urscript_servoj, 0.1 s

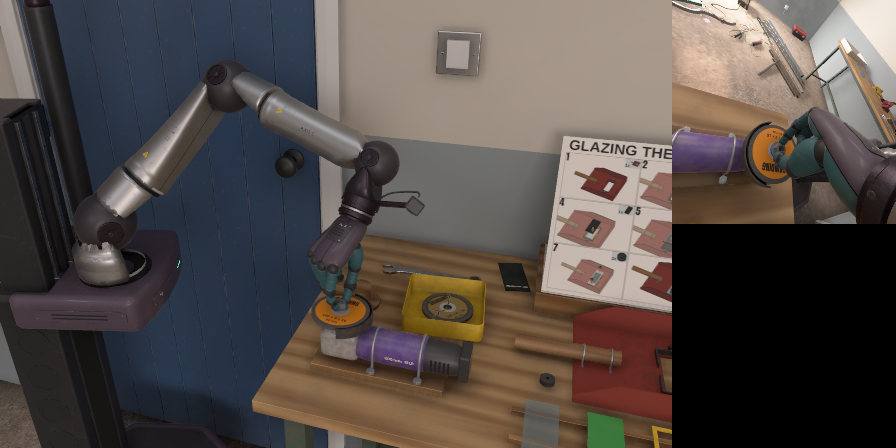R joints -30 50 -63 79 7 82 102, 521 -152 123, 1 -1 -100, -62 -78 0, 5, tips 15 35 124, 16 63 125, 7 45 62, -10 43 56, -22 42 51. Torso joints 616. Base. Camera 577 -1032 735, -6 88 -47, 100 6 -2
servoj([-0.5279, 0.8664, -1.0975, 1.3834, 0.1219, 1.4348, 1.7865])
rq_move(242)
set_thumb([0.015, 0.035, 0.124])
set_index([0.016, 0.063, 0.125])
set_middle([0.007, 0.045, 0.062])
set_ring([-0.010, 0.043, 0.056])
set_little([-0.022, 0.042, 0.051])
set_torso([0.616])
set_base([0.000, 0.000, 0.0000])

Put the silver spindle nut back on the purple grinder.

servoj([-0.3374, 0.9974, -1.1033, 1.1379, 0.3360, 1.8347, 2.1753])
rq_move(255)
set_thumb([0.016, 0.039, 0.122])
set_index([0.016, 0.056, 0.123])
set_little([-0.021, 0.041, 0.052])
set_base([0.000, 0.000, 0.0002])
